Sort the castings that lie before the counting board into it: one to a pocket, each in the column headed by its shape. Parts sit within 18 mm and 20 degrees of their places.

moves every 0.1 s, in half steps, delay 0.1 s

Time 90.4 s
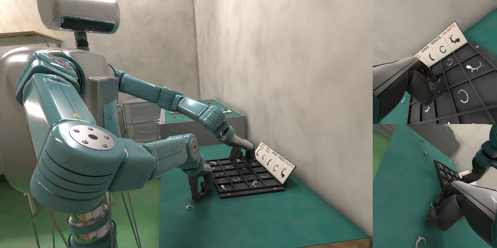C513 R505594402500600501553499585003t518533607i518561608m507543574e463527318 L544589432500600500406500466000t518462607i519448608m507455563e481528484

Ri501495500 L502512499t500502500i500499500
Ri500495500 Lt500503500i500498500
Rt500501500 Lt500506500i499492500m500501504
Rt500502500i500496500 L498496501t500505501i499492500m500501506
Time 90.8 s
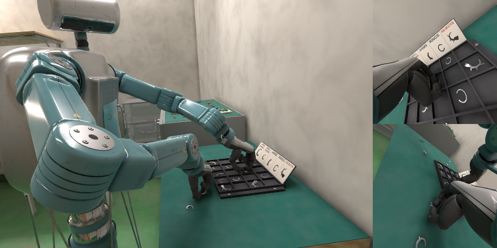C513 R505594402500600501553499585000t518536606i519555607m507543574e463527318 L544590432500600500406500466001t518466606i519444608m507456564e481529483

Rt500503500i500496500 L490482511500496500500t500502500m500500506
Rt500503500 L482470524500490500500m499500506
Rt500500499i500499500 L464468544500482500500m499500505
Rt500502498i500498498m500500499 L449472561500476500500m500500502e504502569
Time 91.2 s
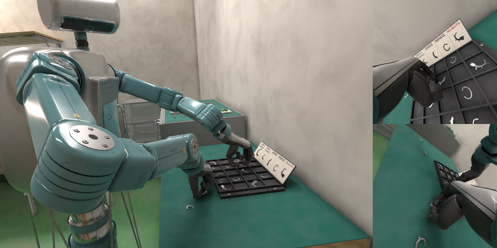C513 R505594402500600501553499585000t518538607i519553608m507543574e463527318 L540585437500600500409500459005t518468606i518439608m506456572e482529490

Rt501503498i501497498m500500497 L438482573500470500500m500500502e497508573
L434490578501470502500e492514572
Rm500500497 L432498579501470502500e485518569
R497502499t500503499m500500497 L433500581501470502500m500500501
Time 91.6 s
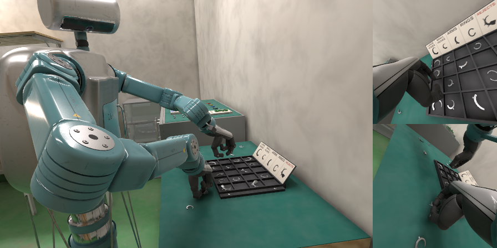C513 R505594402500600501553499585000t518538606i519553607m507543570e463527318 L527582452501600500419501441005t518468606i518438608m506456574e480531506

R497500499i500496498m500500497 L432500579501468502500
R497496499m500500497 L432500579501468502500e485498565
R502488499 L432502579501470502500e493474566
R503482498m500500497 L433502581501470502500e492466565
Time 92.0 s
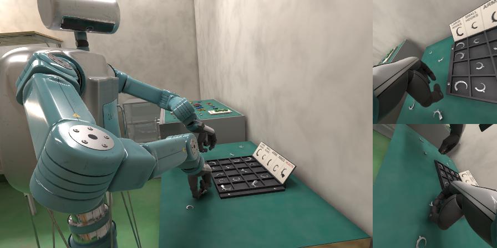C513 R505593402500600500553500585000t518538606i519553607m507543567e463527318 L513582469501600500434501425005t518468606i518438608m506457574e476531520

R503478498 L433504581499468503500e488464562
R505478497 L433506581499468503500e487462561
R507480496t500502499m500501499 L434506578501470502500e485466557
R507480496 L438506573501472502500e480474553
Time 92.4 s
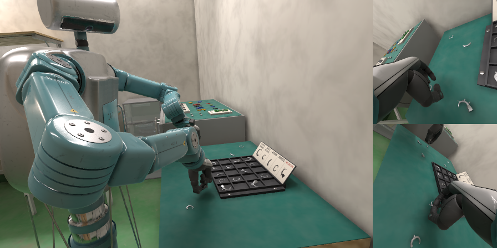C513 R506589401500600500554500584000t518538606i519553608m507544564e464524317 L499583485501600499452500412005t518468606i518438608m506457574e473524533

R505480497500498500500 L451506557501478502500e481482541
R503484498 L467504538501484502500e484490527
R503492498m500500501 L485502517e493496512
R502496499
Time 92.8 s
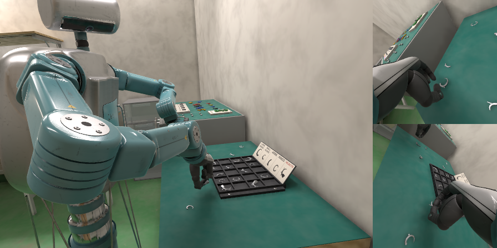C513 R507585401500600500553500585000t518538606i519553607m507544564e464523316 L491584494501600500462500407005t518468606i518438608m506457574e470521539

R500500500
L500500500
hold
R511500502 L503506501
R531498504 L506516498
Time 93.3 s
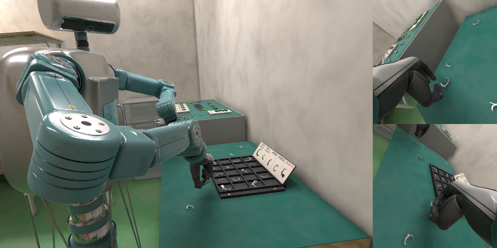C513 R507585401500600500553500585000t518538606i519553607m507544565e464523317 L491584494500600500462500407005t518468606i518438608m506457574e470522539

R558496505 L509524496
R584494508 L509530496
R600494512 L506530498500502500500
R603494512 L503528498
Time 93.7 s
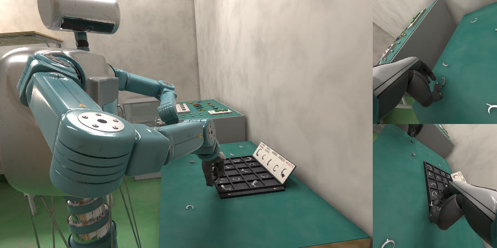C513 R520585402500600500553500585000t518538606i519553607m507544565e472524323 L493589493500600500462500407005t518468606i518438608m506457574e470524538

R603496512 L502522499
R602500511 L500518500
R602508511 L500514500
R601514509 L500508500
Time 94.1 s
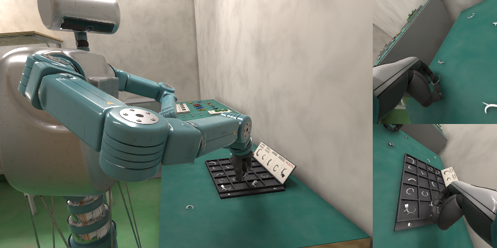C513 R542584405499600500553500585000t518538606i519553607m507544565e482525336 L493593493500600500462500408005t518468606i518438608m506457574e470526537

R585518507 L500504500
R560518504
R534516502
R514508500
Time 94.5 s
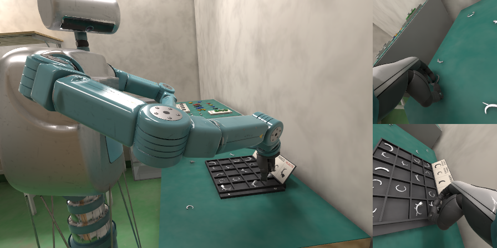C513 R558588407499600501552500585000t518538606i519553607m507544565e488527348 L493594493501600500462500408005t518468606i518439608m506457574e469526537

hold
hold
Li499499500
R500502500t500501500i501497498 Lt500497500i500502500
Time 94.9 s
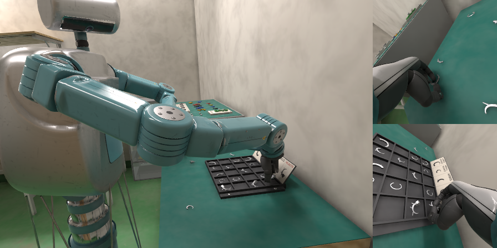C513 R559588407500600500553500585000t518538606i519553607m507544565e488527348 L493594493501600500462500408005t518468606i518439607m506457574e469526537

R500508500i500499499 Lt500495500i501504500
R503514501t500499500i500501500
R503512501t500498500i500502500 Li500504500
R500506500t500497500i500502500 Li500504501
